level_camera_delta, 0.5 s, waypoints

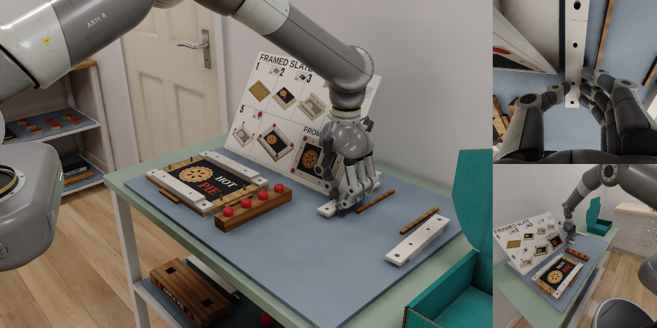R 193 514 899, 0 100 0, 67 0 -74, 15, tips 0 -20 175, 30 19 178, 0 19 178, -30 19 178. Base. Camera 563, -2 43 90, 100 4 0

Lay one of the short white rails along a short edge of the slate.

R500503499500500500485t500503500i500492500m500492500r500492500 B500500500
